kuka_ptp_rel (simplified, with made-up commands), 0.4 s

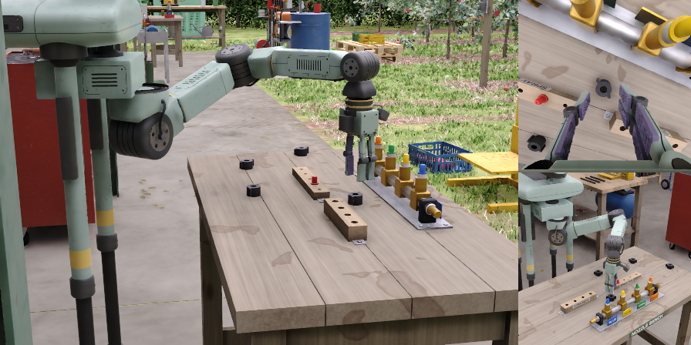R joints -57 109 85 99 71 92 -74, 725 44 82, 1 0 -100, 51 -86 0, 48. Torso joints 606. Base. Camera 473 -1619 518, 1 97 -26, 100 -1 -1

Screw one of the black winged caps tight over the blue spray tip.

PTP_REL {A1 -0.30, A2 -0.40, A3 1.66, A4 0.71, A5 0.23, A6 -1.89, A7 -6.73}
